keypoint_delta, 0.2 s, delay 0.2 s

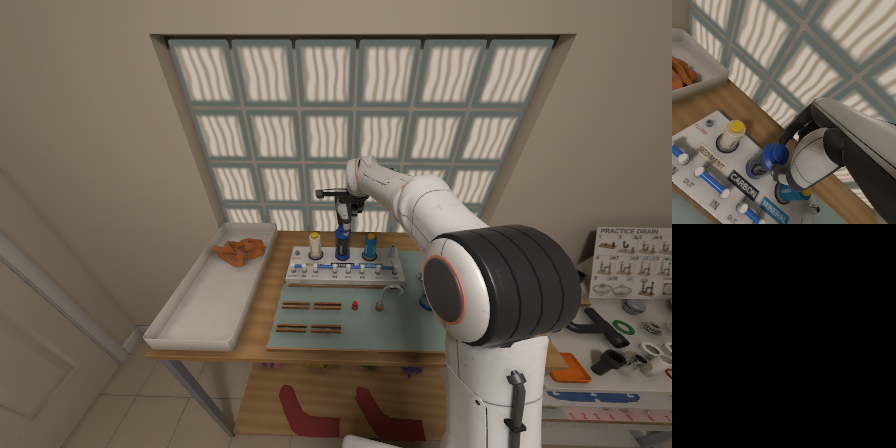R 27 501 682, -1 100 0, -15 0 99, 23, tips 18 36 177, 25 98 178, 9 63 99, -14 58 89, -31 57 79. Base. Camera 697, 0 58 81, 100 0 0

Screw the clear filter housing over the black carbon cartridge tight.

R500500500498500520504500481t483515499i517486499m500500500r500500500l501501499 B500500500
